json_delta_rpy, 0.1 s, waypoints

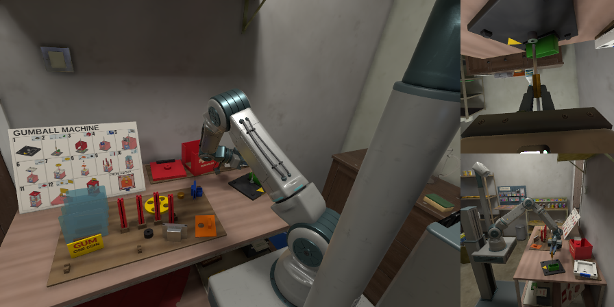R 563 -150 130, -19 -93 -31, 98 -21 1, 15. Base. Camera -167 377 615, 78 -43 -45, -44 -89 9

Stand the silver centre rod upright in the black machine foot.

{"arm": {"position": {"x": 0.3, "y": 0.1, "z": -1.8}, "rotation": {"roll": 0.1, "pitch": 0.1, "yaw": -0.1}, "grip": 0.00}}
